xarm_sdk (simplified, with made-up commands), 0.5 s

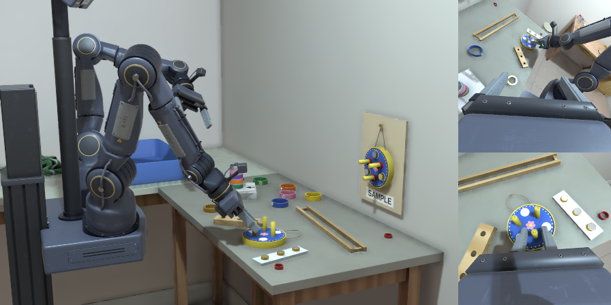R 415 -355 48, 64 -20 -74, -30 -96 0, 30. L 371 37 289, 2 -80 -60, -86 -33 40, 110. Base. Camera -172 -1765 579, 34 92 -21, 94 -35 -1
right.set_servo_cartesian([415.4, -354.7, 48.1, 180.0, -41.9, -17.2])
right.set_gripper_position(232)
left.set_servo_cartesian([371.1, 37.3, 288.8, 146.1, -43.7, -44.3])
left.set_gripper_position(850)
base.move(0.0, 0.0, 0.0)

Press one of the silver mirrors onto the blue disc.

right.set_servo_cartesian([414.7, -357.2, 81.3, 180.0, -41.7, -17.7])
left.set_servo_cartesian([371.1, 37.2, 288.7, 146.2, -43.8, -44.3])
